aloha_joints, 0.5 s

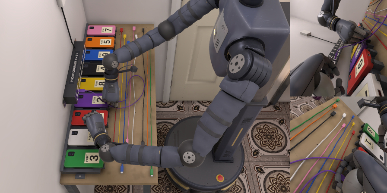R joints 42 0 -48 60 51 -73 -56, 530 49 20, 4 -17 -98, -3 98 -17, 0, tips 19 38 106, 19 50 108, 7 44 65, -10 42 58, -21 40 53. L joints 31 35 -39 61 136 -48 -134, 628 196 82, 64 -42 -64, 2 85 -53, 1, tips 17 -35 106, 18 -58 108, 6 -43 74, -10 -40 66, -21 -39 59. Torso joints 821. Base. Camera 368 804 1144, 2 -58 -82, -100 -3 0
[0.543, 0.617, -0.678, 1.061, 2.369, -0.843, -2.347, 0.01, 0.017, -0.035, 0.106, 0.018, -0.058, 0.108, 0.006, -0.043, 0.074, -0.010, -0.040, 0.066, -0.021, -0.039, 0.059, 0.727, 0.003, -0.836, 1.045, 0.884, -1.276, -0.977, 0.00, 0.019, 0.038, 0.106, 0.019, 0.050, 0.108, 0.007, 0.044, 0.065, -0.010, 0.042, 0.058, -0.021, 0.040, 0.053, 0.821, 0.000, 0.000, 0.000]

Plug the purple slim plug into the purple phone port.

[0.553, 0.605, -0.677, 1.034, 2.369, -0.855, -2.357, 0.00, 0.017, -0.035, 0.106, 0.018, -0.058, 0.108, 0.006, -0.044, 0.074, -0.010, -0.040, 0.066, -0.021, -0.039, 0.059, 0.755, -0.012, -0.824, 0.985, 0.891, -1.261, -1.009, 0.00, 0.018, 0.042, 0.104, 0.021, 0.045, 0.104, 0.007, 0.044, 0.069, -0.010, 0.041, 0.062, -0.021, 0.040, 0.055, 0.821, 0.000, 0.000, 0.000]
